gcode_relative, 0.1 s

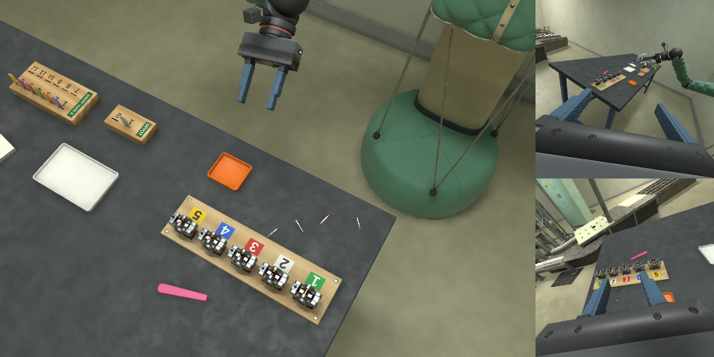R 768 -255 279, 86 23 -46, 19 -97 -13, 51. L 584 354 318, 49 -85 -20, -86 -51 5, 110. Camera 1220 114 1056, -37 -29 -88, -56 83 -4

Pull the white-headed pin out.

T1 G91 G1 X10.1 Y17.7 Z-13.1 A-0.9 B3.5 C-0.7 S42.0
T2 G91 G1 X0.0 Y-0.1 Z0.0
